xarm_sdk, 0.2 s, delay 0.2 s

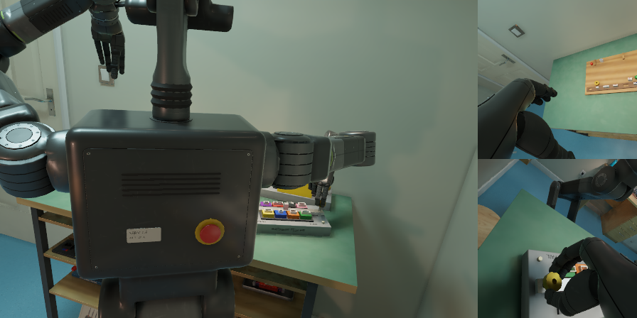R 383 -544 96, 0 0 -100, -76 65 0, 21, tips 15 29 124, 23 65 125, 6 64 125, -10 42 56, -22 42 51. L 386 124 500, 0 0 -100, -100 0 0, 96, tips 15 12 123, 21 -106 124, 4 -106 125, -13 -107 122, -28 -104 102. Base. Camera -529 19 598, 91 -24 -34, -23 -97 9
right.set_servo_cartesian([383.0, -544.3, 95.9, -179.9, 0.1, -130.2])
right.set_gripper_position(183)
right.move_thumb(15.1, 28.7, 124.1)
right.move_index(23.4, 65.0, 125.4)
right.move_middle(6.3, 63.8, 124.7)
right.move_ring(-10.0, 42.5, 55.9)
right.move_little(-21.6, 41.6, 51.0)
left.set_servo_cartesian([386.4, 123.6, 499.8, 179.8, 0.0, -90.0])
left.set_gripper_position(850)
left.move_thumb(15.1, 12.0, 123.1)
left.move_index(21.1, -105.7, 124.2)
left.move_middle(4.0, -106.2, 125.3)
left.move_ring(-12.5, -106.9, 121.5)
left.move_little(-28.1, -104.4, 102.2)
base.move(0.0, 0.0, 0.0)

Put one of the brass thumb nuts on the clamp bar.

right.set_servo_cartesian([383.5, -542.2, 94.7, -180.4, -0.4, -130.2])
right.set_gripper_position(51)
right.move_thumb(17.1, 46.3, 118.2)
right.move_index(21.9, 52.5, 121.4)
right.move_middle(6.2, 59.2, 123.3)
right.move_ring(-10.5, 42.1, 56.3)
right.move_little(-20.9, 40.8, 51.6)
left.set_servo_cartesian([386.1, 123.4, 499.9, 179.8, 0.0, -90.0])
